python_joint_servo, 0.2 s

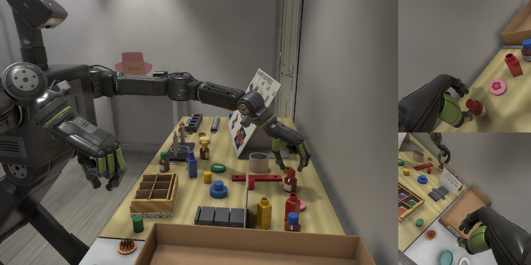R joints 91 81 -68 134 -97 78 -139, 380 -268 1023, -1 0 -100, 97 25 0, 12, tips 15 33 125, 23 60 125, 6 60 126, -10 40 66, -21 39 60. L joints 85 19 -89 48 68 -42 25, 742 139 903, 17 -2 -99, -96 22 -17, 37, tips 15 -21 124, 24 -72 125, 6 -73 125, -10 -40 66, -22 -39 60. Torso joints 367. Base. Camera 711 -730 1306, -26 91 -33, 96 27 -3
right.servo_j([1.593, 1.412, -1.192, 2.345, -1.697, 1.356, -2.431])
right.gripper.move(0.012)
right.move_thumb(0.015, 0.033, 0.125)
right.move_index(0.023, 0.060, 0.125)
right.move_middle(0.006, 0.060, 0.126)
right.move_ring(-0.010, 0.040, 0.066)
right.move_little(-0.021, 0.039, 0.060)
left.servo_j([1.481, 0.339, -1.546, 0.846, 1.182, -0.742, 0.432])
left.gripper.move(0.037)
left.move_thumb(0.015, -0.021, 0.124)
left.move_index(0.024, -0.072, 0.125)
left.move_middle(0.006, -0.073, 0.125)
left.move_ring(-0.010, -0.040, 0.066)
left.move_little(-0.022, -0.039, 0.060)
torso.move(0.367)
base.move(0.000, 0.000, 0.000)

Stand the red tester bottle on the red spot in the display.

right.move_thumb(0.015, 0.033, 0.124)
right.move_index(0.023, 0.061, 0.125)
right.move_middle(0.006, 0.061, 0.126)
right.move_ring(-0.010, 0.040, 0.065)
right.move_little(-0.021, 0.040, 0.059)
left.servo_j([1.462, 0.332, -1.544, 0.831, 1.174, -0.724, 0.429])
left.gripper.move(0.035)
left.move_thumb(0.015, -0.022, 0.124)
left.move_index(0.024, -0.071, 0.125)
left.move_middle(0.006, -0.071, 0.125)
left.move_little(-0.021, -0.039, 0.060)
